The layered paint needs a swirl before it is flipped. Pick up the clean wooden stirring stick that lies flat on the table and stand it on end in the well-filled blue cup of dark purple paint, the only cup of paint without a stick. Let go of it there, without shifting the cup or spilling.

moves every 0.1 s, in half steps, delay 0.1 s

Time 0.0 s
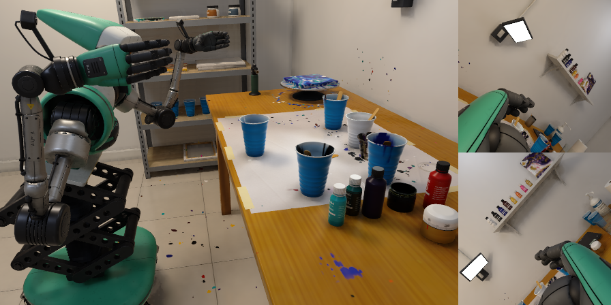C524 R451517430553497585584487448096t515488623i521606624m504606625r487607622l472604602e387607405 L479529590521502402405525480096t515512623i521394624m504394625r487393622l472396602e415612614

hold
Rm500498500
Ri498500500m500481499r500489501l500498501
Ri496500500m500456485r500458494l502476507
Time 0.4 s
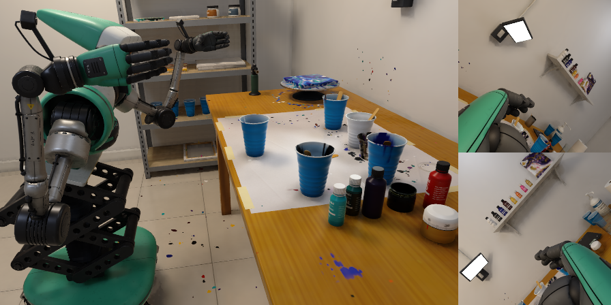C524 R451517430552497585584487448096t515488623i521606624m504605625r487606622l472604602e387607405 L479529590521502402405525480096t515512623i521394624m504394625r487393622l472396602e415612614

Ri495500500m502445462r502437467l506446496
Rm502460457r503450448l507440468
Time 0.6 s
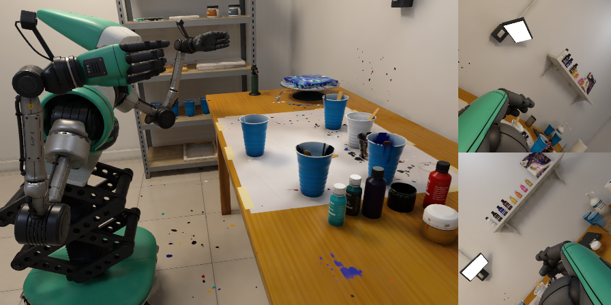C524 R451517430552497585584487448086t515488623i518605624m504571617r487576620l473588608e387607405 L479529590521502402405525480096t515512623i521394624m504394625r487393622l472396602e415612614

Ri498500500m502483470l505462455
Rl501489465
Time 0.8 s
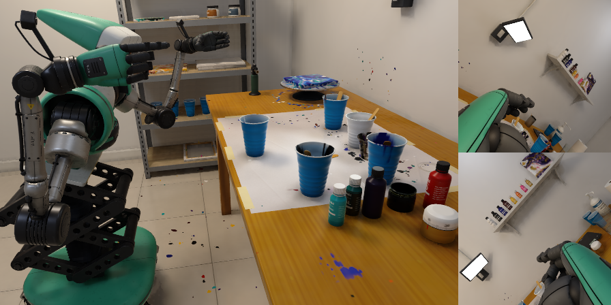C524 R451517430552497585584487448072t515488623i516604624m506545585r490540580l478541586e387607405 L479529590521502402405525480096t515512623i521394624m504394625r487393622l472396602e415612614

Rm500499494l500500486
Rm500500495r500501495l500501494
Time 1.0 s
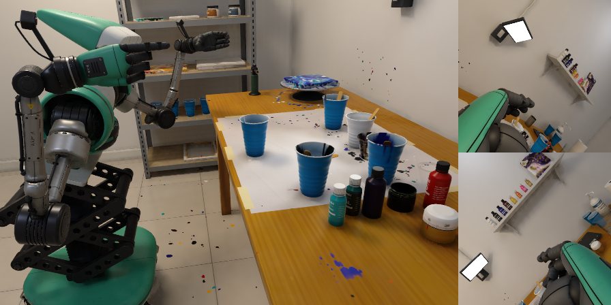C524 R451517430552497585584487448072t515488623i515605624m506543579r490539571l478538564e387607405 L479529590521502402405525480096t515512623i521394624m504394625r487393622l472396602e415612614

Re512502501
Re532506504
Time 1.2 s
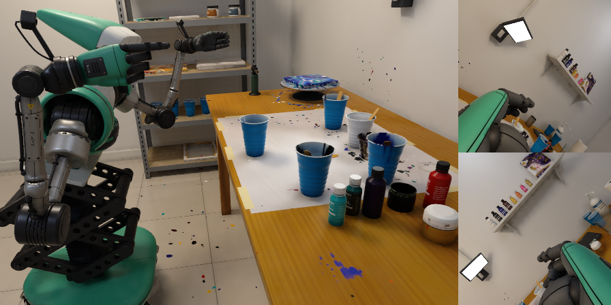C524 R451517430552497585584487448072t515488623i515605624m506543575r490540568l478538561e387607405 L479529590521502402405525480096t515512623i521394624m504394625r487393622l472396602e415612614

R500498500e546506508
Re550506507
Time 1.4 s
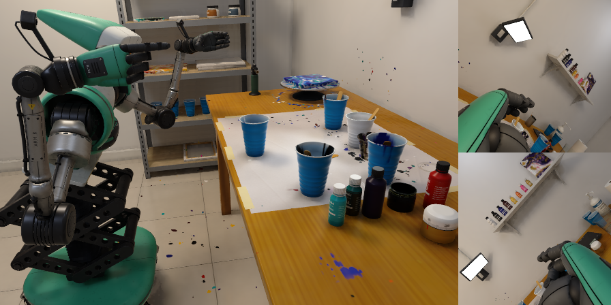C524 R451518430552497585584487448072t515488623i515606624m506543574r490540566l479539560e390607405 L479529590521502402405524480096t515512623i521394624m504394625r487393622l472396602e415612614

Re549504510 L498498500
Re549502510
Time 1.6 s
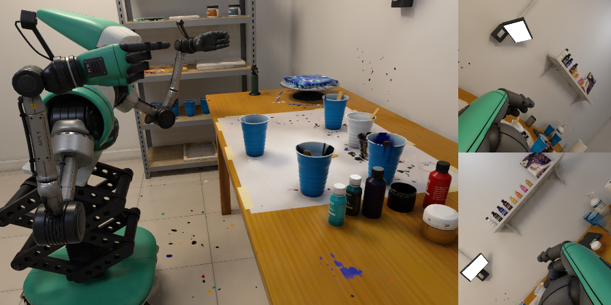C524 R451517430552497585584487448072t515488623i515606624m506543574r490540566l479539560e396608406 L479529590521502402405524480096t515512623i521394624m504394625r487393622l472396602e415612614

R500498502t500502500i500499500e549500512
R508508508498500500500t500507502i500493502e533506512
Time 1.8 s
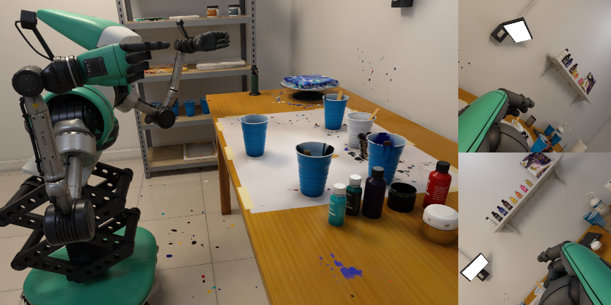C524 R451517430553497585584487448072t515488623i515605624m506543574r490540566l479539560e401608408 L479529590521502402405525480096t515512623i521394624m504394625r487393622l472396602e415612614

R521518515t500512501i500488501e513514515
R545536526496498500500t500513500i500485497
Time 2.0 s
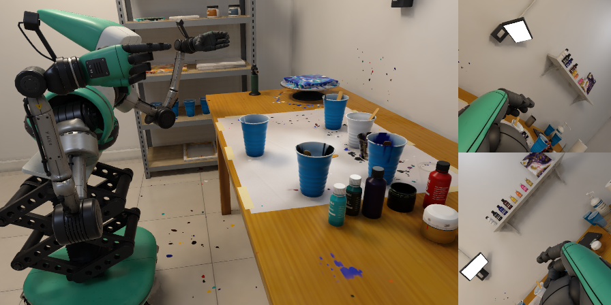C524 R453519431553497585584487448066t515492624i515601625m506543574r490540566l479539560e405609409 L479529590521502402405524480096t515512623i521394624m504394625r487393622l472396602e415612614

R568552537492498502500t500511496i500488494
R580562546492498502500t500509491i500489486
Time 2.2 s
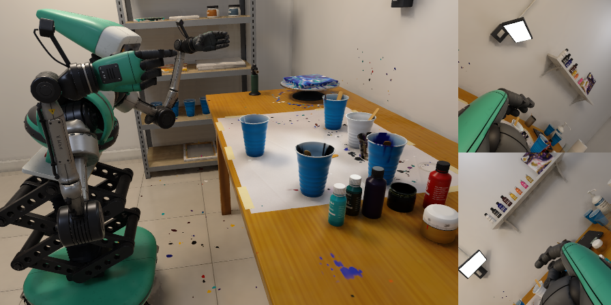C524 R458523434552499586585486449050t515502624i516589623m506543574r490540566l479539560e405612411 L479529590521502402405525480096t515512623i521394624m504394625r487393622l472396602e415612614

R587564550492500504500t501512484i501489486
R589564552490502507500t501510486i501490490
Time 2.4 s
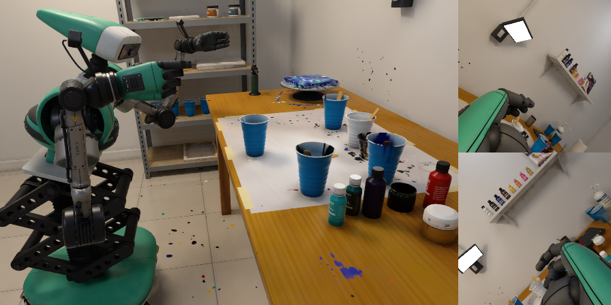C524 R468530439551502586585486450040t516508618i516581615m506543574r490540566l479539560e404616415 L479529590521502402405524480096t515512623i521394624m504394625r487393622l472396602e415612614

R589562552490502509500t501512491i501491496
R591560553491504511500t499504499i500499499r500500499l500501499
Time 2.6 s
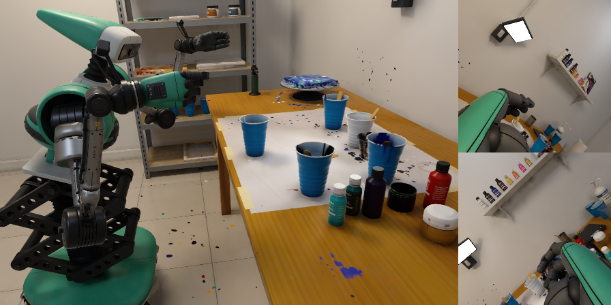C524 R478537445551507585585486450029t517516608i516575608m506543574r490540566l479539560e402618417 L479529590521502402405524480096t515512623i521394624m504394625r487393622l472396602e415612614

R593560555489506513500t499501499i500499499r500500499l500501500
R593558555487508517500t500503499i500498500r499500500
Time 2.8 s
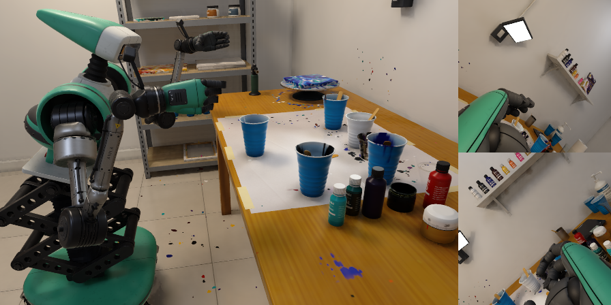C524 R488544450552513585585488449024t516519608i517573608m506543574r490540566l478539559e402618416 L479529590521502402405524480096t515512623i521394624m504394625r487393622l472396602e415612614

R593554555485508521500r500500501
R593552557483508523500i500497499r500500501
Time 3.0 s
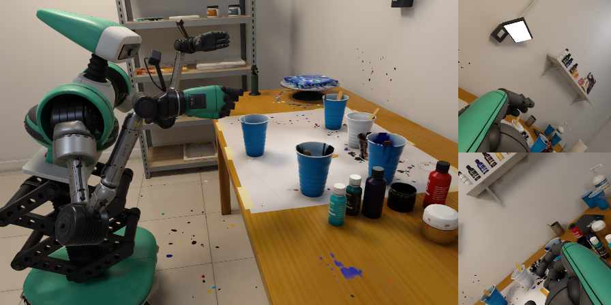C524 R498551457553520583585491448022t516521607i517572608m506543574r490540566l478540560e404615414 L479529590521502402405524480096t515512623i521394624m504394625r487393622l472396602e415612614

R593554557481510527500t501511497i502489496m500500497r500500498l501500498
R587552552479514527500t501500500i500499500m501500500r500500499l501500500
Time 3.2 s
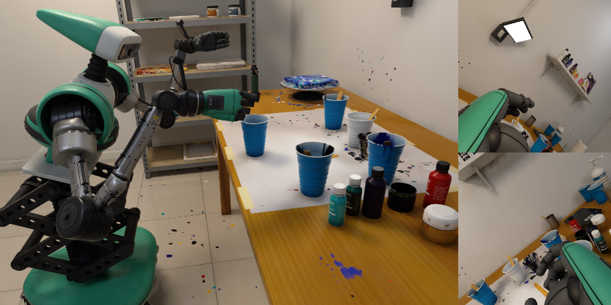C524 R508557463552530580584495447019t517523606i517570607m506543574r490540566l478540560e409608409 L479529590521502402405524480096t515512623i521394624m504394625r487393622l472396602e415612614

R578546544479514527500t500498500i499503501m500500501
R574544540479516529500r500500501
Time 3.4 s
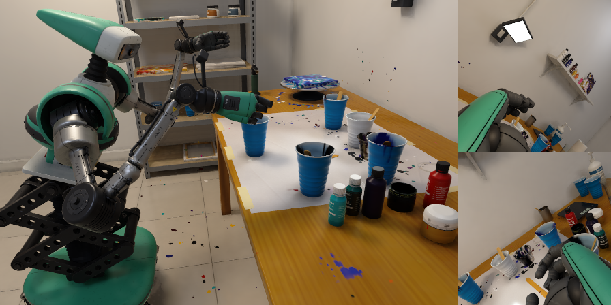C524 R517563469552542574582499443014t517526605i517567607m507543573r490540565l479540559e416599407 L479529590521502402405524480096t515512623i521394624m504394625r487393622l472396602e415612614

R578546542474518533500
R583548548470520538500
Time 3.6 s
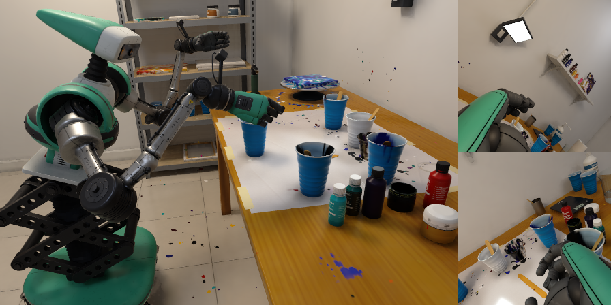C524 R525568473551553568579504439019t517523606i517570607m506543574r490540566l479540560e425594410 L479529590521502402405525480096t515512623i521394624m504394625r487393622l472396602e415612614

R581548548466522542500
R574552542464524542500
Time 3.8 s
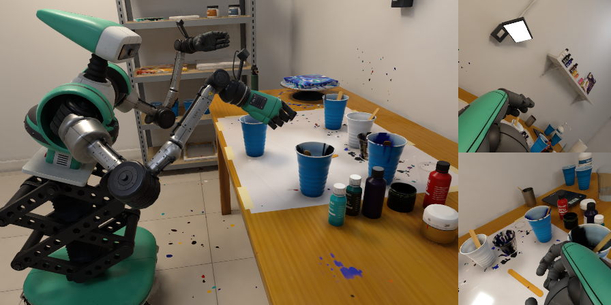C524 R534575478546567558574508433020t517523606i517571607m506543574r490540566l479540560e438592419 L479529590521502402405524480096t515512623i521394624m504394625r487393622l472396602e415612614

R566554533462526542500
R559558521462528540500
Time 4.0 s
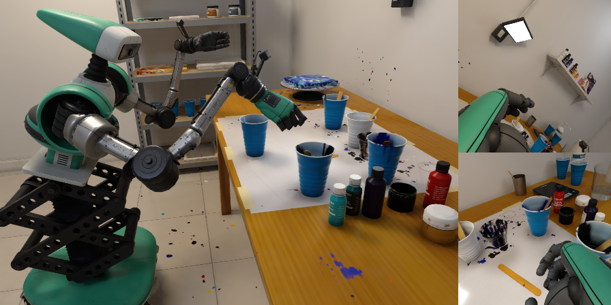C524 R541582482538581545566510426020t517523606i517571607m506543574r490540566l479540560e448588431 L479529590521502402405524480096t515512623i521394624m504394625r487393622l472396602e415612614

R553564509462530540500
R542566500464528538500
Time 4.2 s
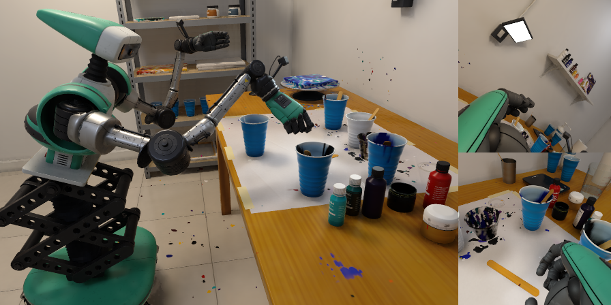C524 R547589483528591530557509419020t517523606i517571607m506543574r490540566l479540560e455583442 L479529590521502402405524480096t515512623i521394624m504394625r487393622l472396602e415612614

R528562493468526534500
R517552487471522528500
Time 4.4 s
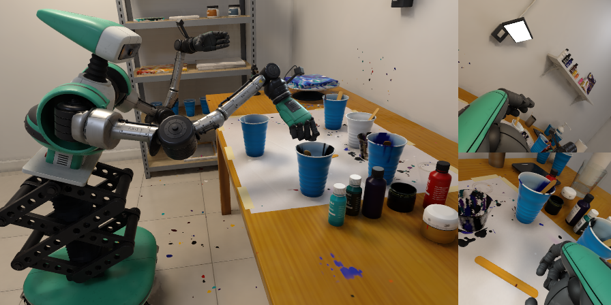C524 R551597483517597516548506413020t517523606i517571607m506543574r490540566l479540560e459577454 L479529590521502402405524480096t515512623i521394624m504394625r487393622l472396602e415612614

R507536488479516519500
R501520490489510511500
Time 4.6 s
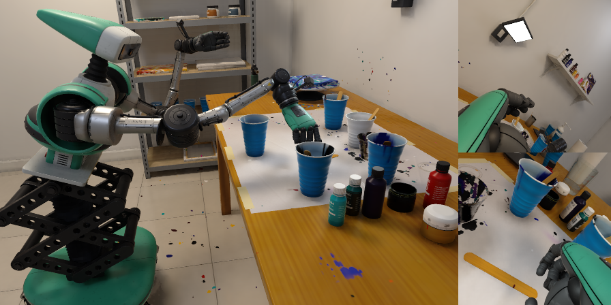C524 R552602481507600506542502409020t517523606i517571607m506543574r490540566l479540560e461573465 L479529590521502402405524480096t515512623i521394624m504394625r487393622l472396602e415612614

hold
hold
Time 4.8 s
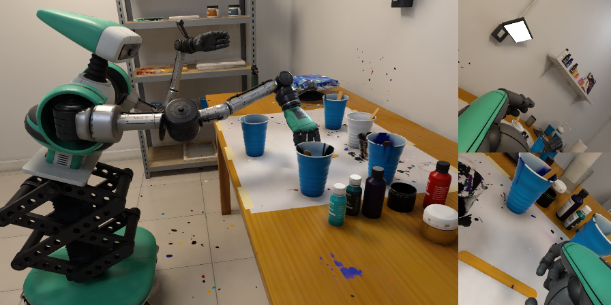C524 R551604481504600502539500408020t517523606i517571607m506543574r490540566l479540560e461571470 L479529590521502402405524480096t515512623i521394624m504394625r487393622l472396602e415612614

hold
hold
R496510492500498500500
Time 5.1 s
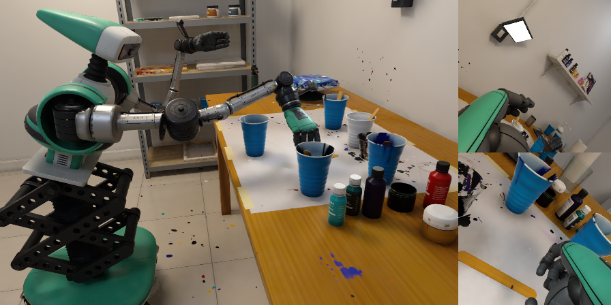C524 R552604480505600502539500408020t517523606i517571607m506543574r490540566l479540560e461570470 L479529590521502402405524480096t515512623i521394624m504394625r487393622l472396602e415612614

R491524484500494500500
R489538481500494500500
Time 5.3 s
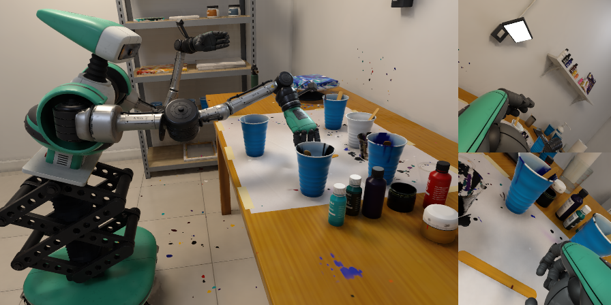C524 R551605480505600502540500408020t517523606i517571607m506543574r490540566l479540560e461571469 L479529590521502402405524480096t515512623i521394624m504394625r487393622l472396602e415612614

R491542484500494500500
R493536490e495522474
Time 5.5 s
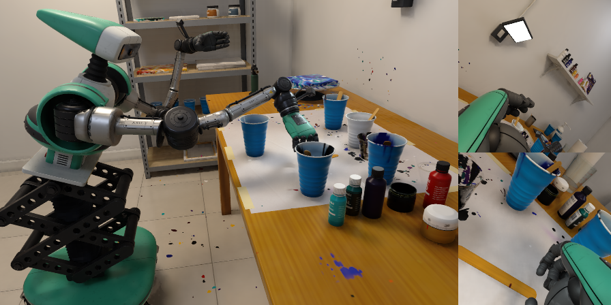C524 R550609478505600502542500409020t517523606i517571607m506543574r490540566l479540560e461576464 L479529590521502402405524480096t515512623i521394624m504394625r487393622l472396602e415612614

R496528494e497512484
R498522498
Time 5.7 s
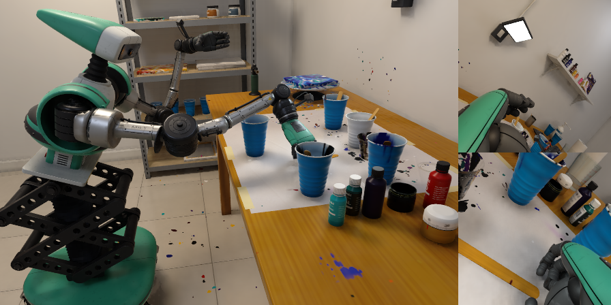C524 R550613477505600502543500410020t517523606i517571607m506543574r490540566l479540560e460579461 L479529590521502402405524480096t515512623i521394624m504394625r487393622l472396602e415612614

R500520500
R500516500t500500501
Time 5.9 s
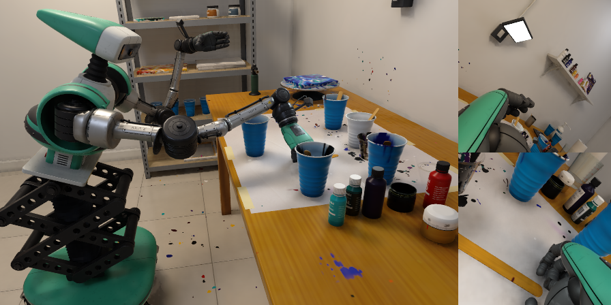C524 R549615476505600502543500410020t517523605i517571607m506543574r490540566l479540560e460580461 L479529590521502402405524480096t515512623i521394624m504394625r487393622l472396602e415612614

hold
Rt500502501i500497500m500500499r500500499l500500499
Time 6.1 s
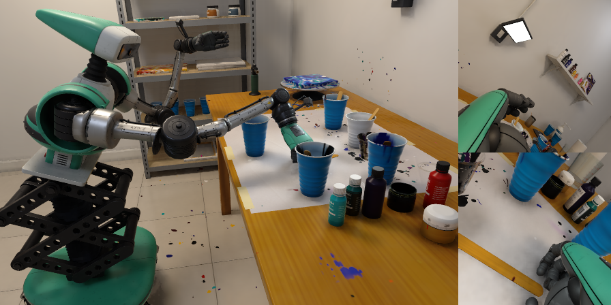C524 R549615476506600502543499410019t517523605i517571607m506543574r490540566l479540560e460580461 L478529590521502402405525480096t515512623i521394624m504394625r487393622l472396602e415612614

R500514498t501504500i501495499m500500497r500500497l500500497
Rt501507499i501492498
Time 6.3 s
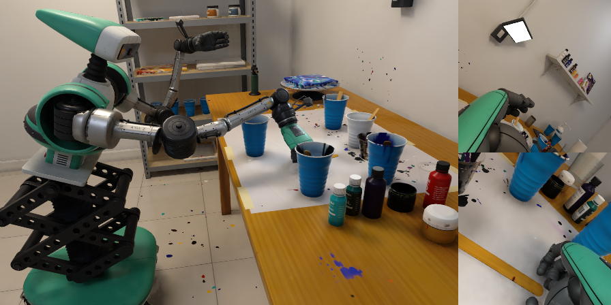C524 R549615477506600502543500410019t516524605i517571607m506543574r490540566l479540560e460580461 L478529590521502402405525480096t515512623i521394624m504394625r487393622l472396602e415612614

R500510496t501508499i501493498m500500497r500500497l501500497
R502508496t501508500i501494499m500500497r500500497
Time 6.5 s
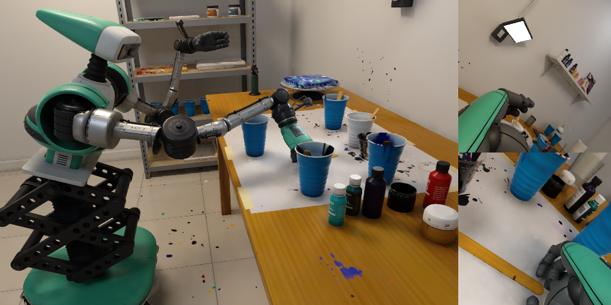C524 R549615477505600503544500410015t516525604i518566606m506543572r490540564l479540557e460580461 L478529590521502402405525480096t515512623i521394624m504394625r487393622l472396602e415612614

R502506496t501506500i501496499m500500497l501500498
Rt501505501i500496500m500500497r500500497l500500498
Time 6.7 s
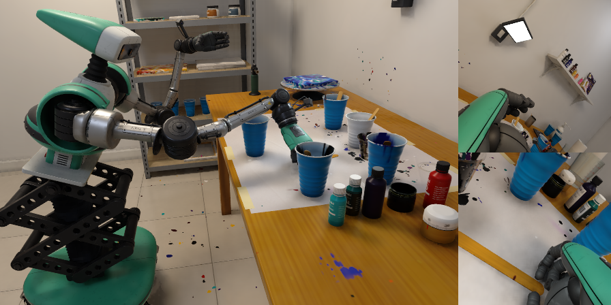C524 R549616477505600502543500410008t517531603i518562605m506543570r490540562l479540556e460580461 L479529590521502402405524480096t515512623i521394624m504394625r487393622l472396602e415612614

Rt501505500i500495500m500500497l500500498
Rt501506499i501494499m500500497r500501497l500500498
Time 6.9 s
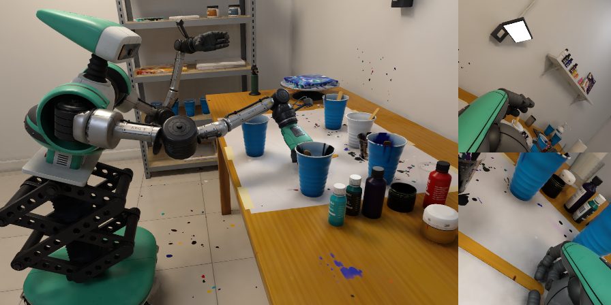C524 R549616477505600502543500410006t517532604i518562605m506543568r490540561l479540555e460580461 L479529590521502402405525480096t515512623i521394624m504394625r487393622l472396602e415612614

Rt501507498i501493498m500500497l500501498
Rt501508498i501492498r500501498l500501498
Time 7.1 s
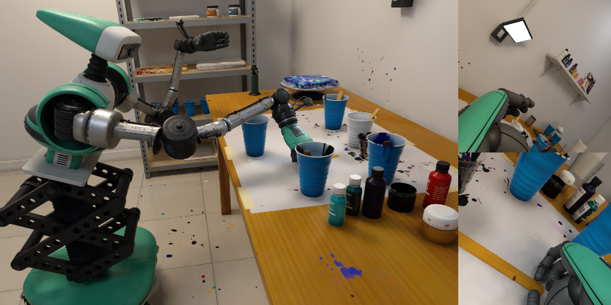C524 R549615477505600502543500410005t517533605i518561606m506543566r490540559l479540553e460580461 L479529590521502402405525480096t515512623i521394624m504394625r487393622l472396602e415612614

Ri501492497m500501498r500501498
Rt501508497l500501499
